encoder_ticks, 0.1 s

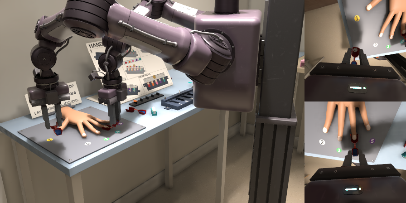R joints 112 0 -110 95 -68 20 13, 415 67 55, 0 0 -100, -15 -99 0, 20. L joints 124 38 -129 91 -73 26 -82, 533 252 104, 0 0 -100, -65 -76 0, 24. Torso joints 621. Base. Camera -54 988 493, 31 -88 -34, -95 -33 -3
3325,2046,794,3123,1274,2281,2197,20,3461,2476,579,3086,1222,2344,1112,24,621,0,0,2048

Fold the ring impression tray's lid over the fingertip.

3327,2045,784,3091,1272,2294,2166,19,3461,2476,579,3086,1222,2344,1112,21,621,0,0,2048
